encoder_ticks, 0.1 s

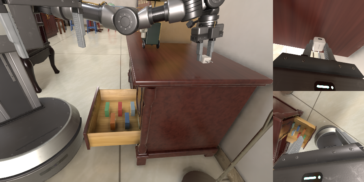R joints 133 -18 -121 76 -55 50 -172, 493 92 642, 0 0 -100, 0 -100 0, 110. L joints 75 25 6 37 21 -102 97, 703 580 560, 21 2 -98, 58 80 14, 36. Torso joints 369. Camera 809 -21 720, -51 67 -55, 77 63 5
3558,1848,677,2909,1423,2614,89,110,2897,2332,2120,2466,2293,887,3152,36,369

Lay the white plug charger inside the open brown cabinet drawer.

3558,1849,677,2910,1423,2613,89,110,2881,2281,2059,2507,2346,881,3206,0,369
